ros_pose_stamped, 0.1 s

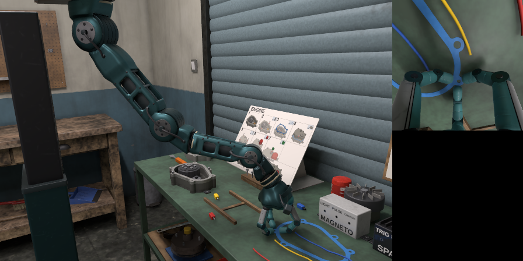R 461 -356 -2, 0 0 -100, -62 78 0, 19, tips 0 -18 136, 15 9 136, -15 9 136. Base. Camera -109 -996 520, 44 87 -24, 89 -46 -5
pose: {position: {x: 0.4612, y: -0.3564, z: -0.0020}, orientation: {x: 0.328, y: -0.945, z: 0.001, w: 0.000}}
gripper: {position: 0.0192}
thumb: {thumb_x: 0.0000, thumb_y: -0.0183, thumb_z: 0.1363}
index: {index_x: 0.0153, index_y: 0.0088, index_z: 0.1365}
middle: {middle_x: -0.0155, middle_y: 0.0089, middle_z: 0.1364}
base: {forward: 0.0000, left: 0.0000, turn_left: 0.000}

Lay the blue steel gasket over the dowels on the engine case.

pose: {position: {x: 0.4627, y: -0.3539, z: -0.0011}, orientation: {x: 0.328, y: -0.945, z: 0.001, w: 0.000}}
gripper: {position: 0.0044}
thumb: {thumb_x: 0.0000, thumb_y: -0.0104, thumb_z: 0.1304}
index: {index_x: 0.0033, index_y: 0.0018, index_z: 0.1276}
middle: {middle_x: -0.0035, middle_y: 0.0019, middle_z: 0.1275}
